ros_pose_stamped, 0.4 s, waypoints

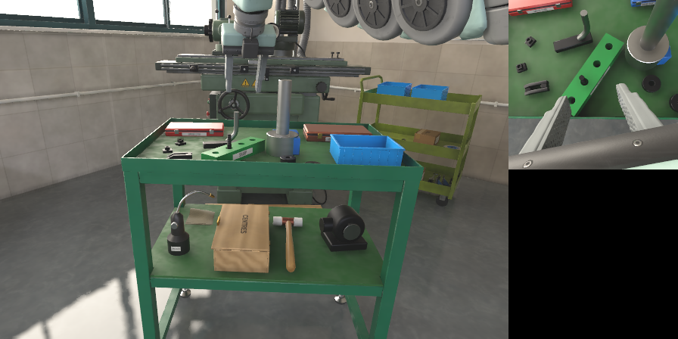R 654 472 214, 47 14 -87, 28 -96 0, 60. Base. Camera -176 358 316, 93 9 -35, 11 -99 2
pose: {position: {x: 0.6540, y: 0.4724, z: 0.2143}, orientation: {x: -0.958, y: -0.136, z: -0.250, w: 0.036}}
gripper: {position: 0.0603}
base: {forward: 0.0000, left: 0.0000, turn_left: 0.000}

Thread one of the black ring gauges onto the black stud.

pose: {position: {x: 0.7159, y: 0.3753, z: 0.1001}, orientation: {x: -0.928, y: -0.156, z: -0.333, w: 0.055}}
base: {forward: -0.0002, left: 0.0001, turn_left: 0.000}
